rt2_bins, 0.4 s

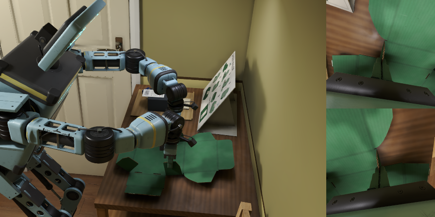R 612 -104 64, -1 0 -100, 2 -100 0, 2. L 609 121 65, 0 0 -100, 2 -100 0, 2. Base. Camera 700 -1239 1041, -9 84 -53, 99 12 2

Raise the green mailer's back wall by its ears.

0 108 128 128 129 49 128 255 109 128 128 129 49 128 255 128 128 128
